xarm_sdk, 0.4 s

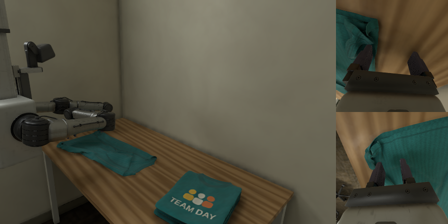R 406 167 77, 3 31 -95, 100 -8 0, 39. L 708 167 32, -6 1 -100, 100 -6 -6, 88. Base. Camera -346 -1194 690, 77 57 -29, 60 -80 3
right.set_servo_cartesian([406.4, 166.7, 76.8, 179.7, -18.1, 85.2])
right.set_gripper_position(353)
left.set_servo_cartesian([708.3, 167.3, 31.8, -176.6, -0.1, 86.3])
left.set_gripper_position(792)
base.move(0.0, 0.0, 0.0)

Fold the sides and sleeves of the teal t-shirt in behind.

right.set_servo_cartesian([406.6, 166.7, 76.8, 179.7, -18.1, 85.2])
left.set_servo_cartesian([694.6, 179.5, 62.5, -176.6, -0.1, 85.1])
left.set_gripper_position(768)
